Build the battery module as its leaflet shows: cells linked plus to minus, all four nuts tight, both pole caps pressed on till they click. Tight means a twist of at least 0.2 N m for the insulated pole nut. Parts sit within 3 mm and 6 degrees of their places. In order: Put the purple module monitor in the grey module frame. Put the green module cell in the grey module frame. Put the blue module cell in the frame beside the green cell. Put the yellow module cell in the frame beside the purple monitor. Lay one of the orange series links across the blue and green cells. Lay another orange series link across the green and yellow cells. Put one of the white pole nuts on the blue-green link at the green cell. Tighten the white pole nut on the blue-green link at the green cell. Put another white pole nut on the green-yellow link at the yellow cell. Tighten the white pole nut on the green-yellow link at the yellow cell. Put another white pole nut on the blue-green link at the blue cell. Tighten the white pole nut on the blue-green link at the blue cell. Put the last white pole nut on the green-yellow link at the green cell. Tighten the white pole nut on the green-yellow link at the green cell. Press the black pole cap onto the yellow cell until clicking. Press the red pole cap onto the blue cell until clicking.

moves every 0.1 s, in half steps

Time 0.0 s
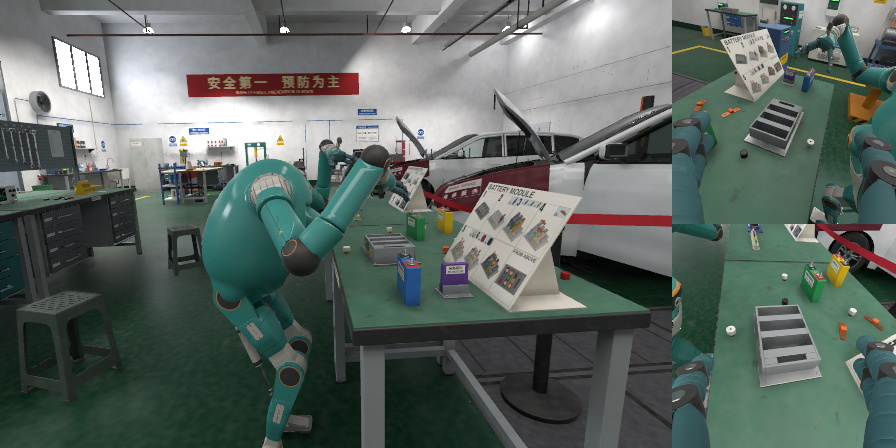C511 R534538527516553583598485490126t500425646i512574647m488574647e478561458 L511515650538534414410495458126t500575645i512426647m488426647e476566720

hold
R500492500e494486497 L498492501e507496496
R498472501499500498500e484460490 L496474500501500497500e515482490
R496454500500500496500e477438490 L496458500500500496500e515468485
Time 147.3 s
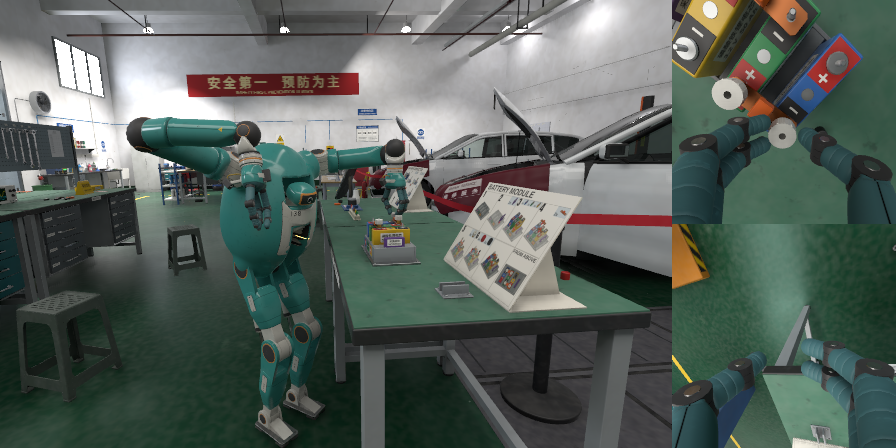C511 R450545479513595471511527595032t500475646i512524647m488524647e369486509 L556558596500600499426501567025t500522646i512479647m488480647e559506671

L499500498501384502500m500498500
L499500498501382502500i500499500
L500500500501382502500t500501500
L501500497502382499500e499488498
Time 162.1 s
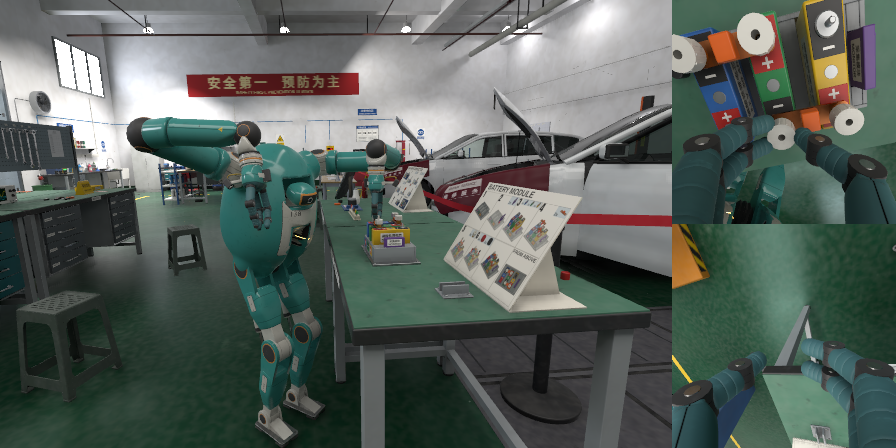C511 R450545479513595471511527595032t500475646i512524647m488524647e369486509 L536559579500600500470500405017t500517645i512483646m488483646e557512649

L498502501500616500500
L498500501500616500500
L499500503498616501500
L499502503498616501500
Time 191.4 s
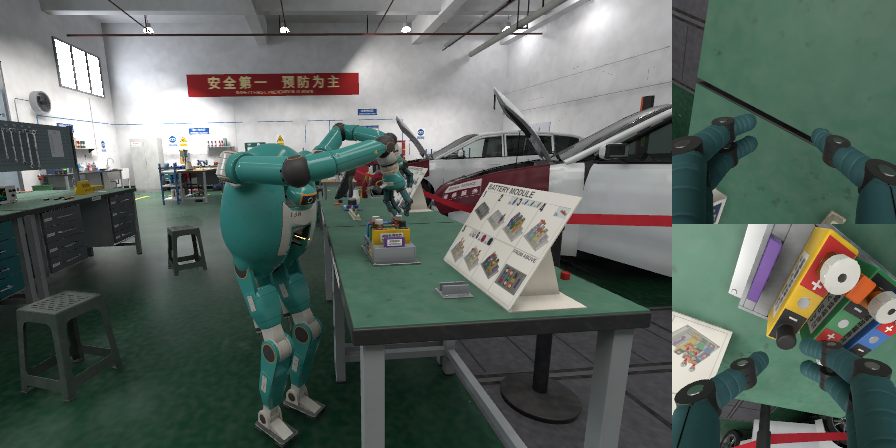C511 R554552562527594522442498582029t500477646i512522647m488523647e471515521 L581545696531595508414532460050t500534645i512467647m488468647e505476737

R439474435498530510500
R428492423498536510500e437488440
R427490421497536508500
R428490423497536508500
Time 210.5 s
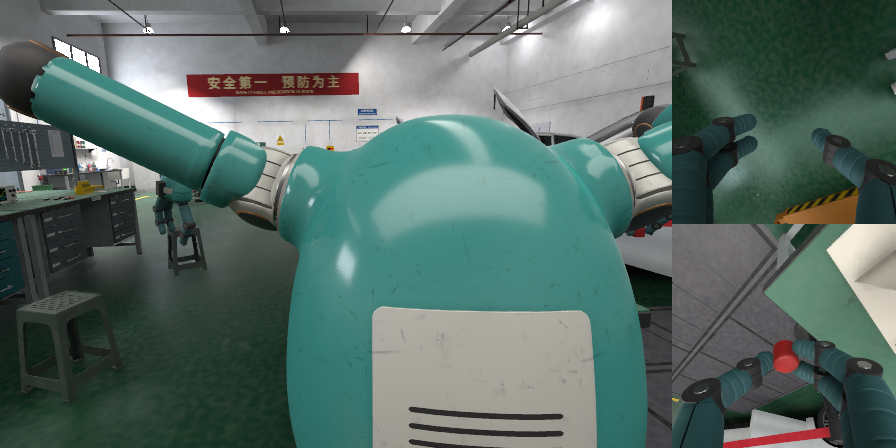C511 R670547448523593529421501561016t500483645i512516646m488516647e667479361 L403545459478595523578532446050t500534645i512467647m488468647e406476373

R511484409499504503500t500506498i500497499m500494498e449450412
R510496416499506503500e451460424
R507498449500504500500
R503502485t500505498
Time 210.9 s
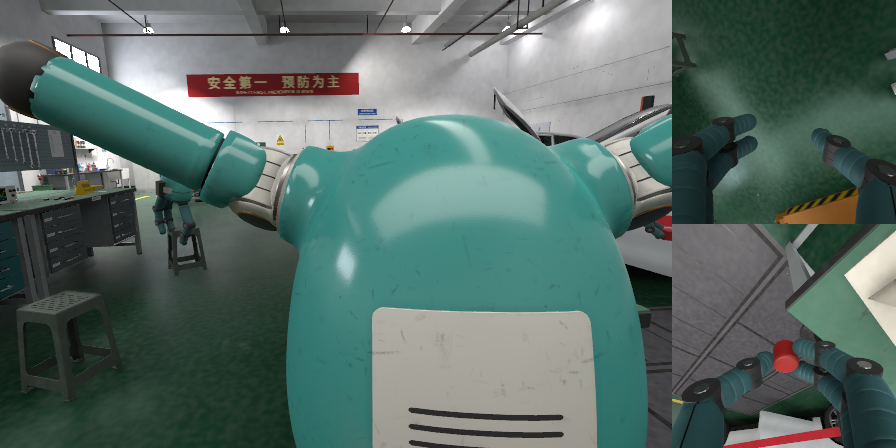C511 R671545434523593529422500563016t500483645i512516646m488516647e658471345 L403545459478595523578532446050t500534645i512467647m488468647e406476373

hold
hold
hold
B499502500
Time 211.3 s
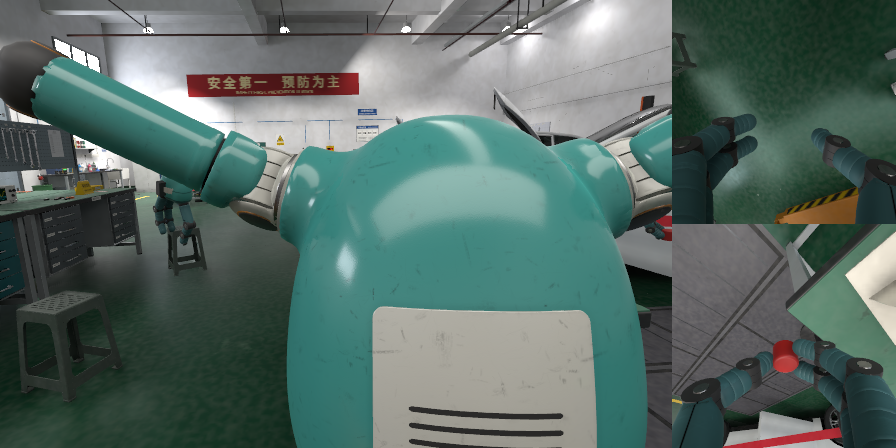C511 R672546434523593528422500563016t500483645i512516646m488516647e658471345 L403545459477595523578532446050t500534645i512467647m488468647e406476373

B499505500
B499509499
B498513499
Rt500507498 B497517499
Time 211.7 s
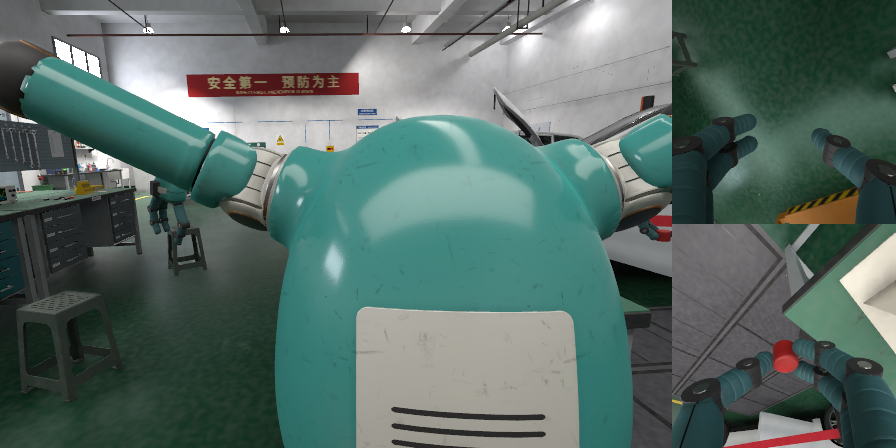C511 R667546433523593528423500563016t500483645i512516646m488516647e654471344 L399545459477595523578532446050t500534645i512467647m488468647e402476373

B496520499
B496523498
Rt500506498i500496498 B496525498
B495528498
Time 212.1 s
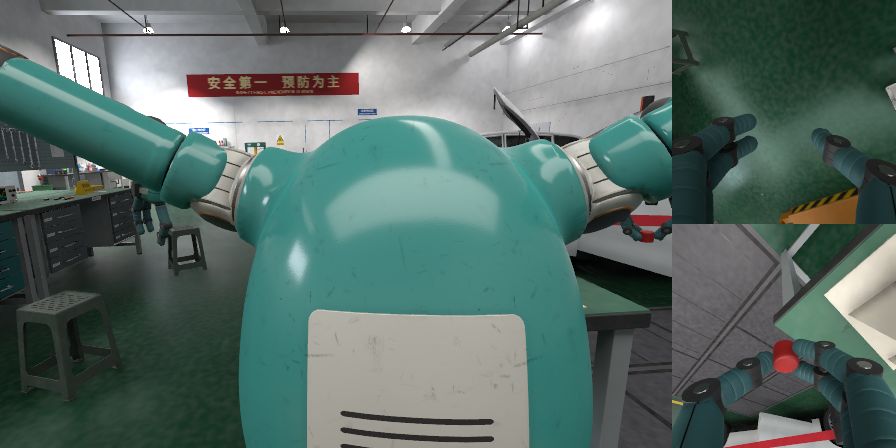C511 R657546432523593528423500564016t500483645i512516646m488516647e644471343 L388545459478595523577532445050t500534645i512467647m488468647e392476373

B495530498
B495533497
B494535497
B493536497
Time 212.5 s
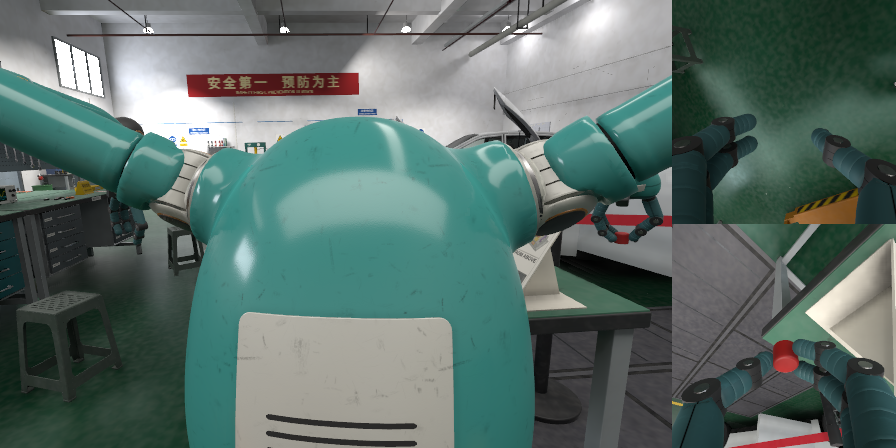C511 R642546430524593528423500564016t500483645i512516646m488516647e629471341 L374545459478595523577532445050t500534645i512467647m488468647e378476373

B493536498
B494537498
B494538497
B494538497
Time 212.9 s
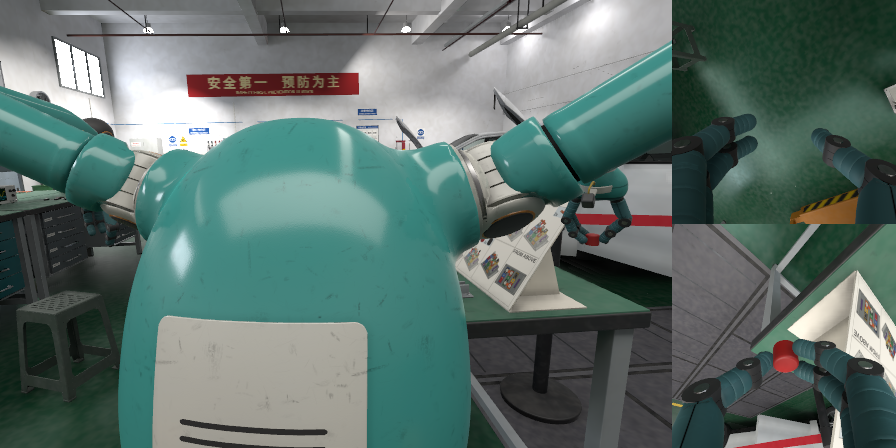C511 R626546428524593528424500565016t500483645i512516646m488516647e612471339 L358545459478595524576532444050t500534645i512467647m488468647e361476373

B493538497
B493537497
B494536497
B495534498
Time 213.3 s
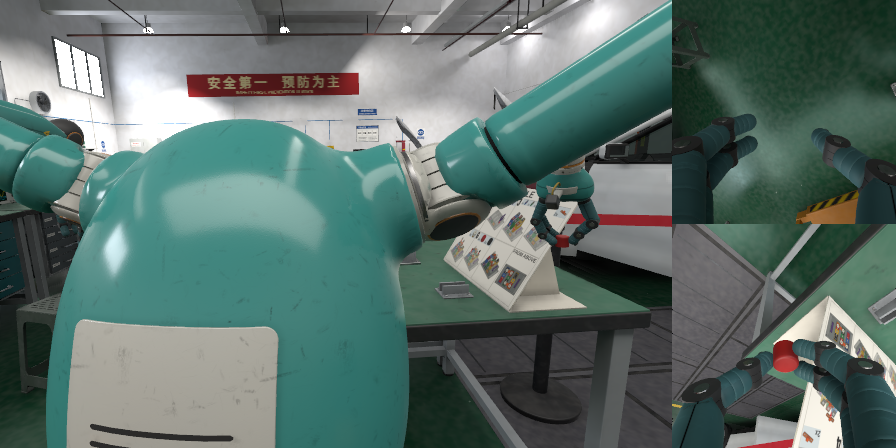C511 R610545426524593528425500566016t500483645i512516646m488516647e595471337 L342545460478595524576532443050t500534645i512467647m488468647e345476373

B495532498
B495530498
B495528498
B495525498
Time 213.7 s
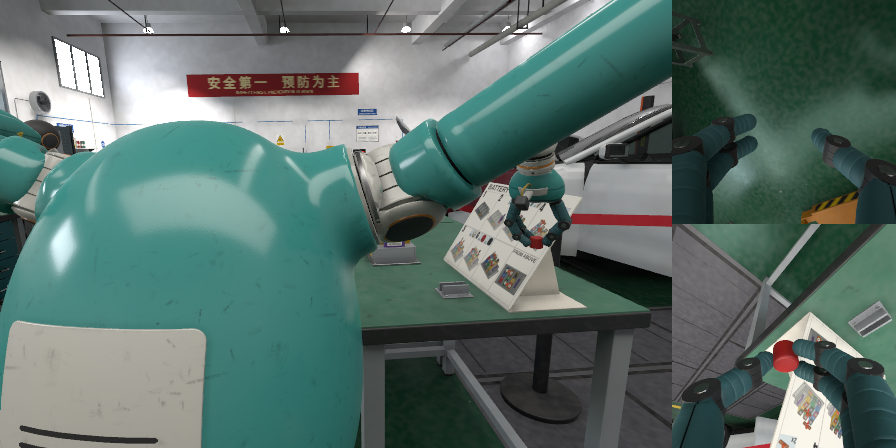C511 R597545424524593527425500566016t500483645i512516646m488516647e581471336 L330545460478595524576532443050t500534645i512467647m488468647e331476374

B496522498
B497519499
B497516499
B498512499
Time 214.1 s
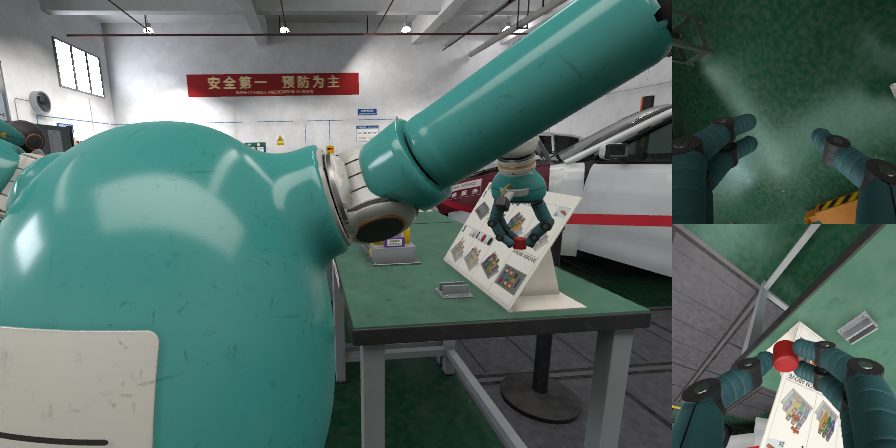C511 R589546424525593527425500566016t500483645i512516646m488516647e572471335 L322545460479595524575532442050t500534645i512467647m488468647e322476374

B499509499
B499505500
B501502500
B508502500
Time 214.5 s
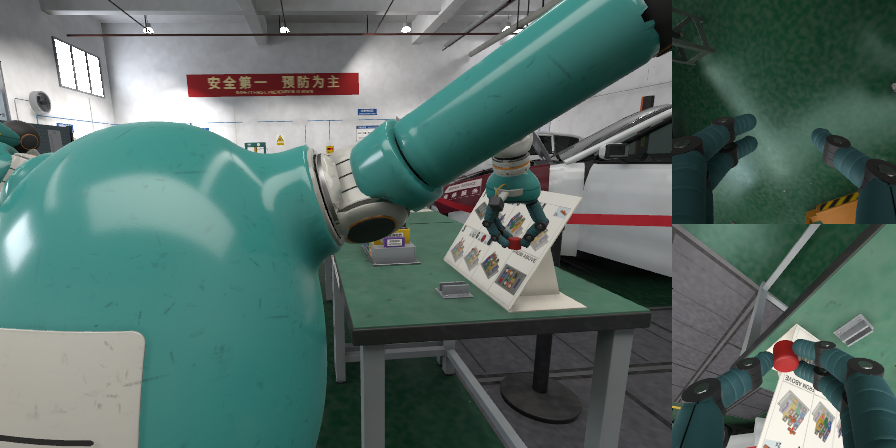C511 R588545424525593527425500566016t500483645i512516646m488516647e570471335 L320545461479595524575532442050t500534645i512467647m488468647e320476374

B519505499
B530509498
B540513497
B548515497
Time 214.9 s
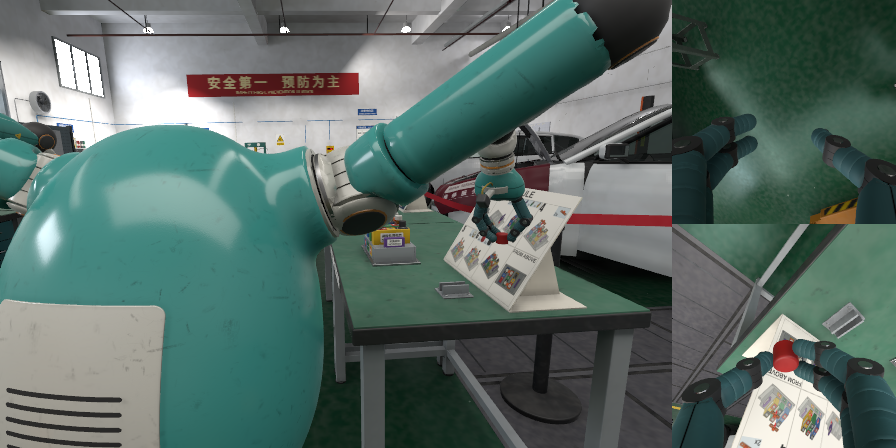C511 R586546438525593527426500567016t500483645i512516646m488516647e568471347 L319545476479595524575532442050t500534645i512467647m488468647e318476387

B554516497
B559518497
B562519496
B562519496
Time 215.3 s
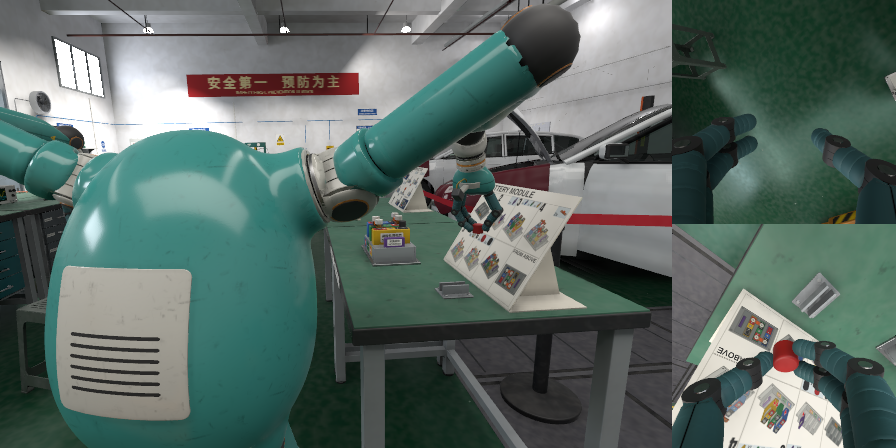C511 R583546464525593527426500568016t500483645i512516646m488516647e564471372 L316545505479595524574532441050t500534645i512467647m488468647e314476415

B560518497
B556517497
B550515497
B543512497
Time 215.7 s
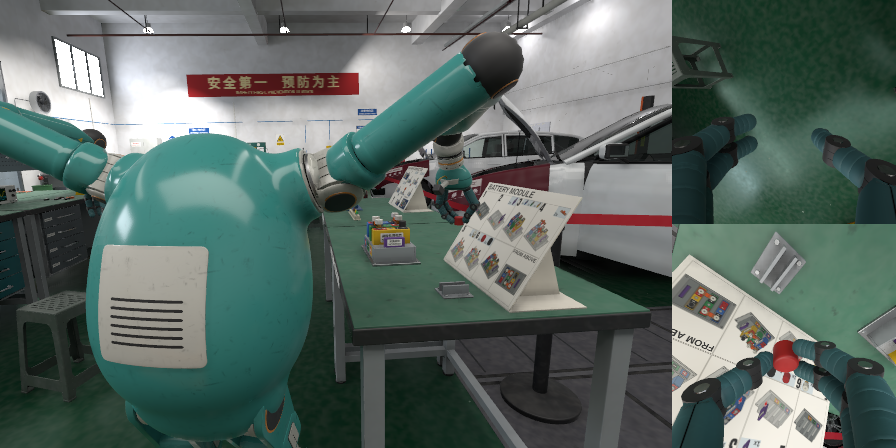C511 R580546488525593526427500568016t500483645i512516646m488516647e560471397 L313545532479595524574532440050t500534645i512467647m488468647e311476442

B535510498
B524507499
B513504499
hold
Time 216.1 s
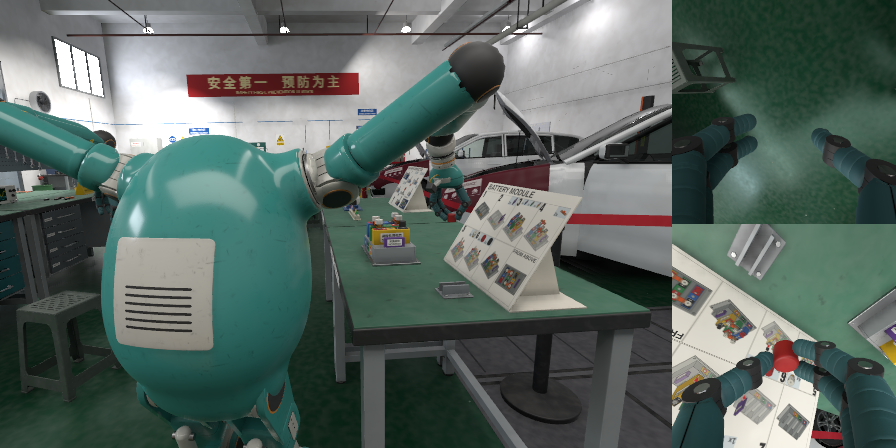C511 R579546497525593526427500569016t500483645i512516646m488516647e558471408 L313545542479595524574532440050t500534645i512467647m488468647e310476455

hold
hold
hold
hold
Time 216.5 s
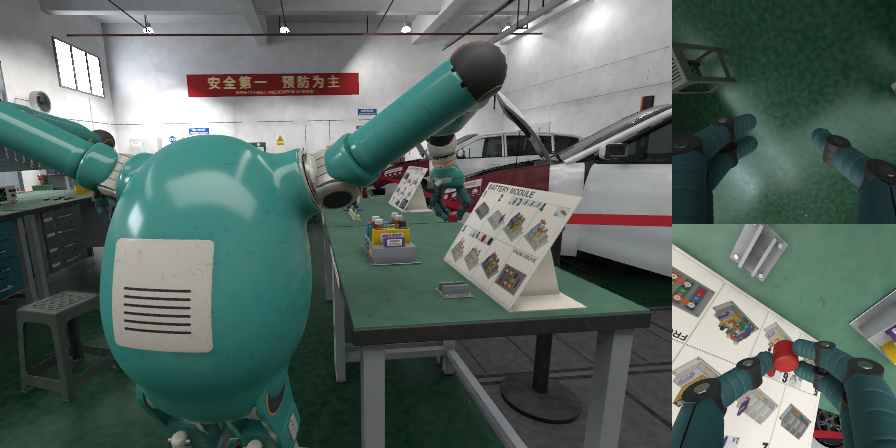C511 R579546496525593526427500569016t500483645i512516646m488516647e558471408 L313545541479595525574532440050t500534645i512467647m488468647e310476455

hold
hold
R482500539500494500500
R464500578498488501500
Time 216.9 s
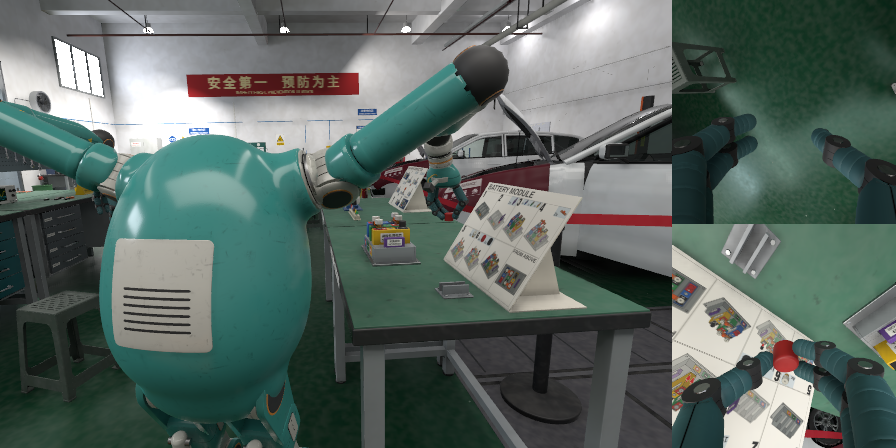C511 R576546501524593527425500566016t500483645i512516646m488516647e560472411 L313545541479595525574532440050t500534645i512467647m488468647e310476455

R457502595498486501500
R459500594501486502500
R457498590501486502500
R457498590500486500500
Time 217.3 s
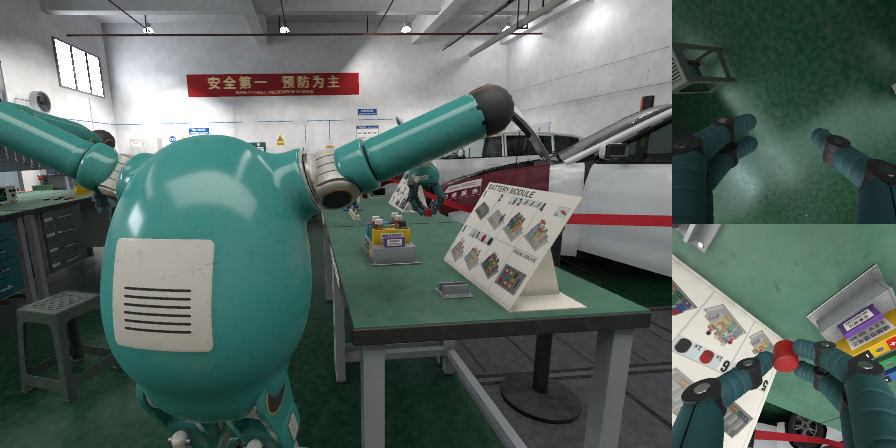C511 R567546522520594529418500558016t500483645i512516646m488516647e572484430 L313545541479595525574532440050t500534645i512467647m488468647e310476455

R458498592500486500500
R458500592501484502500
R458500592501484502500e504556602
R458500592500486500500e492544601
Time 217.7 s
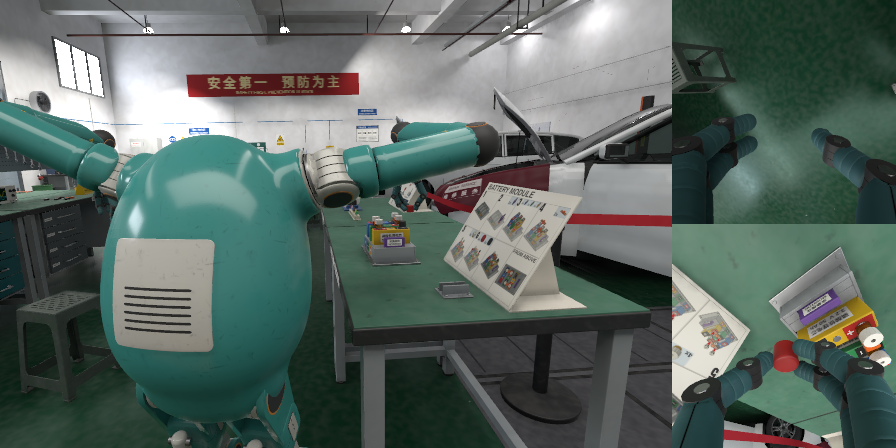C511 R557546543516594530412499548016t500483645i512516646m488516647e577499453 L313545541479595525574532440050t500534645i512467647m488468647e310476455

R458498592502486499500t500507498i500497500m500493498
R458498592503486501500
R458502592503486501500
R458500592502486499500t500507497i500496498
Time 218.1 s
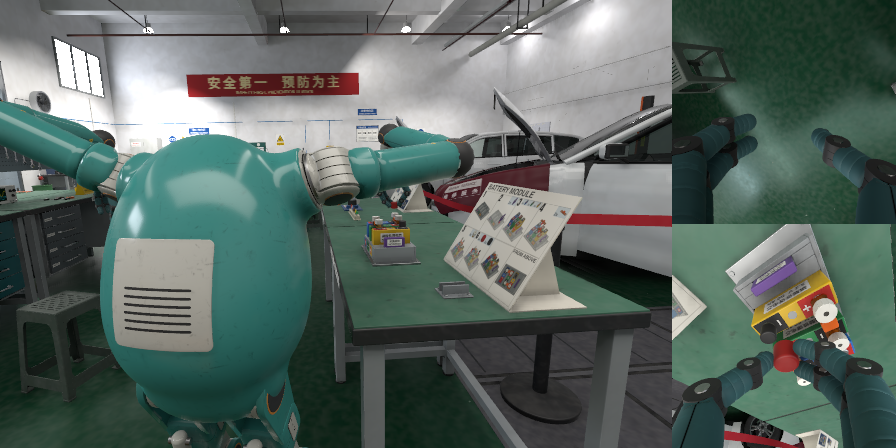C511 R548546563512594532408498538016t500483645i512516647m488516647e571507474 L313545541479595525574532440050t500534645i512467647m488468647e309476455

R457500590502486499500
R457500590503486501500m500492497
R460504591503486501500i500496499
R461512588502486499500t500508497i500495499m500491497
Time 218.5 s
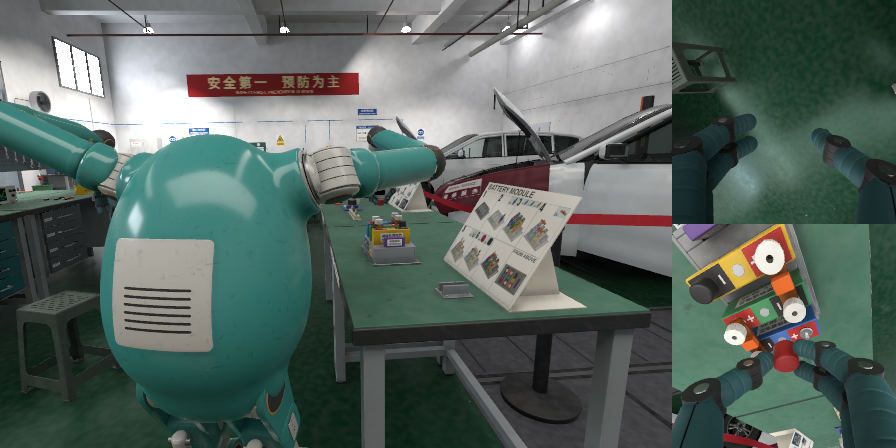C511 R538546583508594534404498528016t500483645i512516646m488516647e560510493 L313545541479595525574532440050t500534645i512467647m488468647e309476455

R467538571502490499500t500510496i500494498
R477558551504492500500i500493498m500490497
R491546525i500494498
Rt500509497
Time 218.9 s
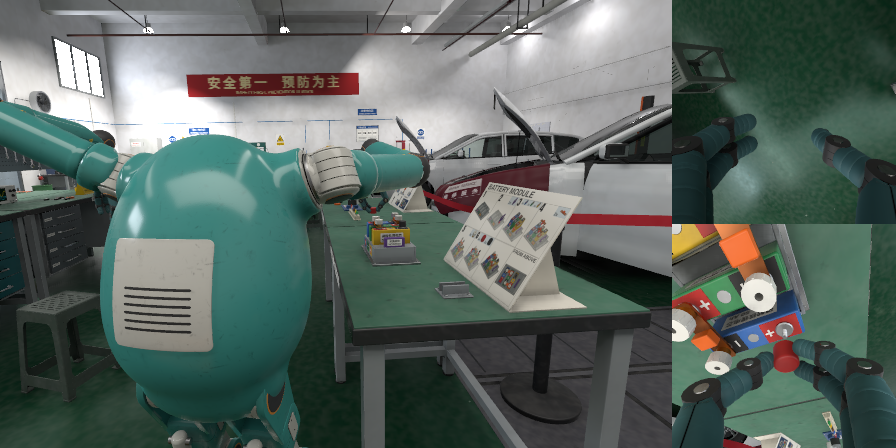C511 R534556592506593535403498523015t500483645i512516646m488516647e552515501 L313545541479595525574532440050t500534645i512467647m488468647e309476455

R500500500t500506498i500497499m500493497
hold
R500502500t500506498
R501514502499500503500
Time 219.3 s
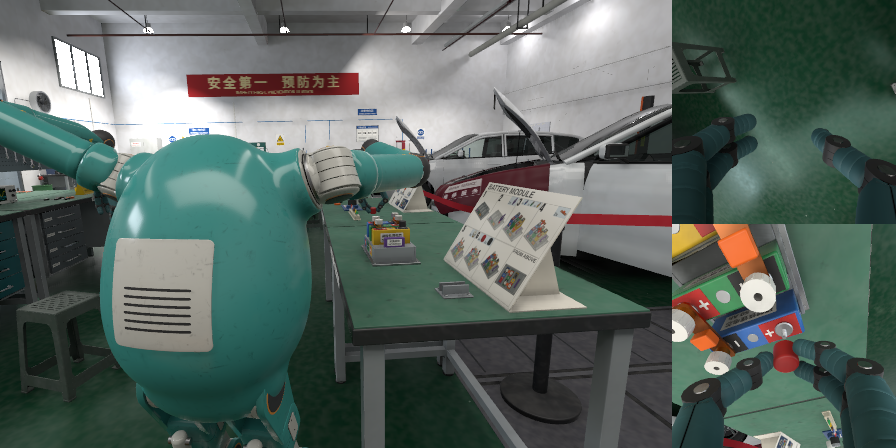C511 R534556592506593536403497523016t500483645i512516646m488516646e552515501 L313545541479595525574532440050t500534645i512467647m488468647e309476455

R501526502
R499526503499500503500
R498518501t500509497i500495498m500492497
R500514500t500514494i500490496m500487495
